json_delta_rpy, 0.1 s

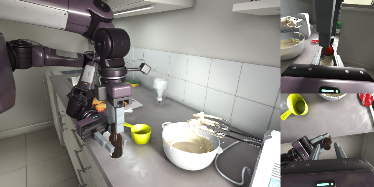R 566 10 179, 0 0 -100, 67 -74 0, 46. L 568 7 115, 84 -48 -26, -50 -87 -1, 35. Camera 716 -378 410, -20 92 -33, 98 21 1

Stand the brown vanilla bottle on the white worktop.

{"right": {"position": {"x": -1.5, "y": -1.3, "z": 10.3}, "rotation": {"roll": 0.5, "pitch": -0.8, "yaw": 0.0}, "grip": 0.46}, "left": {"position": {"x": -0.1, "y": 0.3, "z": 0.0}, "grip": 0.23}}
